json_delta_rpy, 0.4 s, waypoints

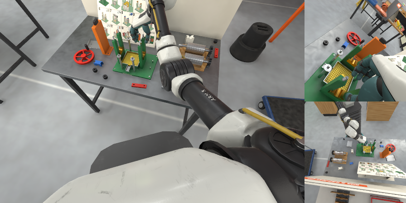R 652 -112 192, 2 0 -100, 46 89 1, 38, tips 15 20 124, 21 73 125, 4 73 125, -12 74 122, -28 76 109. Base. Camera 71 -19 637, 44 -12 -89, -25 -97 1

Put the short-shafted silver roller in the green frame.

{"arm": {"position": {"x": -6.2, "y": -26.6, "z": 51.9}, "rotation": {"roll": 0.1, "pitch": 0.5, "yaw": -8.0}, "grip": 0.79, "thumb": {"thumb_x": 0.0, "thumb_y": -18.8, "thumb_z": 0.0}, "index": {"index_x": 0.0, "index_y": 18.9, "index_z": 0.0}, "middle": {"middle_x": 0.0, "middle_y": 19.0, "middle_z": 0.0}, "ring": {"ring_x": 0.0, "ring_y": 19.0, "ring_z": 0.2}, "little": {"little_x": 0.0, "little_y": 17.1, "little_z": -1.9}}, "base": {"forward": -0.1, "left": 0.0, "turn_left": 0.0}}
